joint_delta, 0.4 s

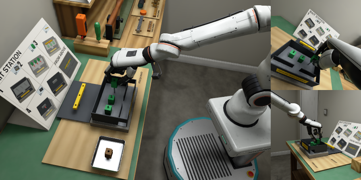R joints 15 0 118 -29 16 27, 648 -163 136, 21 -7 -98, 89 -39 22, 3, tips 21 59 176, 22 102 177, 9 64 89, -15 61 79, -31 59 72. Torso joints 418. Base. Camera 740 451 852, -17 -60 -78, -98 20 6

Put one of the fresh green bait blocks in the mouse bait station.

R500503511463480545497t501510497i501491499m500500500r500500500l501500500
